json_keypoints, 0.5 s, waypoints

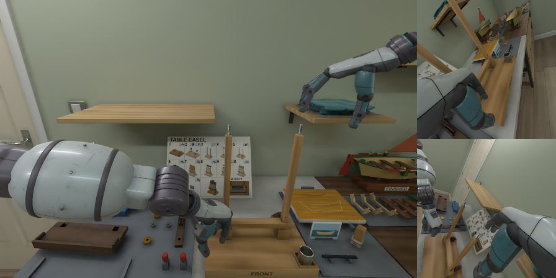R 739 -314 1283, 13 16 -98, 65 73 21, 100, tips 21 -2 153, 34 118 155, 10 118 155. L 652 -18 925, 1 0 -100, -67 74 -1, 25, tips 21 -25 153, 22 -88 155, 8 -54 93. Base. Head 0 20. Camera 241 0 1391, 94 0 -34, 0 -100 0
{"right": {"points": [723.3, -333.7, 1400.0, 700.0, -358.4, 1270.3, 777.6, -270.6, 1294.8], "thumb": [21.1, -2.2, 153.3], "index": [33.9, 117.9, 155.2], "middle": [9.6, 118.0, 154.9]}, "left": {"points": [651.5, -17.7, 1045.1, 637.2, -1.4, 924.9, 667.6, -34.9, 925.3], "thumb": [21.4, -25.3, 153.2], "index": [22.4, -87.5, 154.7], "middle": [8.3, -54.3, 92.7]}, "base": [0.0, 0.0, 0.000], "head": [0.001, 0.350]}

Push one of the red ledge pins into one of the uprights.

{"right": {"points": [760.1, -261.2, 1396.6, 737.9, -283.7, 1266.2, 819.7, -200.5, 1292.9], "thumb": [21.2, -2.1, 153.4], "index": [33.8, 118.2, 155.2], "middle": [9.5, 118.2, 154.9]}, "left": {"points": [665.7, 67.9, 1028.5, 657.7, 84.7, 908.5, 676.7, 52.7, 908.5], "thumb": [21.4, -33.2, 153.0], "index": [22.6, -83.1, 154.6], "middle": [8.3, -54.4, 92.7]}, "base": [0.1, 0.3, 0.001], "head": [-0.002, 0.351]}
